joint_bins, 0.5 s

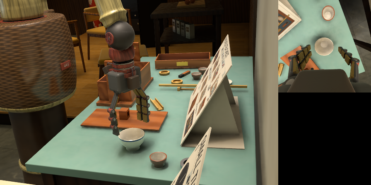R joints 20 41 41 76 0 21 0, 567 -192 866, 1 0 -100, -35 -94 0, 104. Torso joints 430. Base. Camera 1007 -988 1313, -42 84 -35, 91 42 -9

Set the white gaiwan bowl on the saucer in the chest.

128 140 129 120 128 123 128 200 128 128 128 128
